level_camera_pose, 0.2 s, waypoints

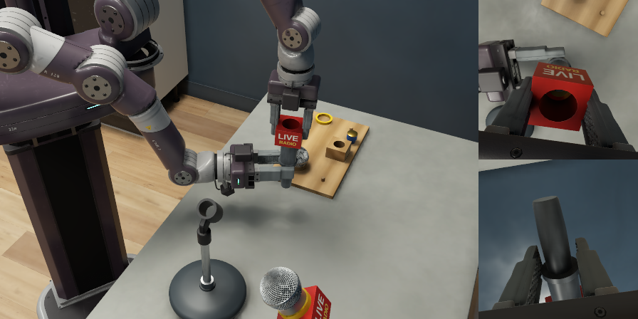R 102 787 888, 100 0 3, -3 0 100, 40. L 102 689 888, -1 100 0, 97 1 -22, 53. Base. Camera 921, 0 66 75, 100 0 0
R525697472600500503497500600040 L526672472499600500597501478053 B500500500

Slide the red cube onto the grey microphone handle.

R525697472600500503497500600030 L526676472499600500597501477049
